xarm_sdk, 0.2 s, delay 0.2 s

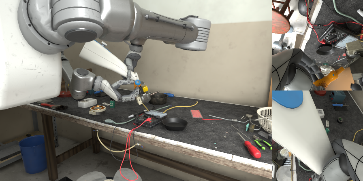R 578 -18 221, -41 -23 -88, 53 73 -43, 4, tips 18 43 130, 25 66 133, 6 59 131, -11 67 129. L 526 -90 206, 78 -56 27, 7 51 86, 17, tips 16 -32 133, 26 -63 135, 7 -67 134, -11 -65 130. Camera -220 -582 389, 82 53 -22, 54 -84 -1
right.set_servo_cartesian([578.2, -17.9, 220.8, -153.9, -10.3, 139.2])
right.set_gripper_position(32)
right.move_thumb(17.6, 42.5, 130.4)
right.move_index(24.9, 65.8, 132.7)
right.move_middle(6.0, 59.4, 130.7)
right.move_ring(-10.6, 66.5, 129.0)
left.set_servo_cartesian([525.9, -90.2, 206.4, 72.7, 25.7, 46.8])
left.set_gripper_position(142)
left.move_thumb(15.5, -31.7, 133.4)
left.move_index(25.7, -63.3, 134.7)
left.move_middle(6.9, -67.2, 134.3)
left.move_ring(-11.2, -65.1, 130.5)

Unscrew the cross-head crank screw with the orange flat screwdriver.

right.set_servo_cartesian([578.9, -17.5, 223.8, -154.2, -9.4, 139.2])
right.set_gripper_position(0)
right.move_thumb(8.4, 66.5, 119.7)
right.move_index(23.5, 56.1, 130.6)
right.move_middle(6.6, 55.8, 129.7)
right.move_ring(-11.3, 59.5, 126.8)
left.set_servo_cartesian([511.7, -71.6, 202.5, 73.4, 21.4, 34.6])
left.set_gripper_position(19)
left.move_thumb(10.5, -68.5, 117.4)
left.move_index(22.8, -49.9, 129.8)
left.move_middle(5.7, -52.7, 127.6)
left.move_ring(-11.2, -58.3, 127.8)
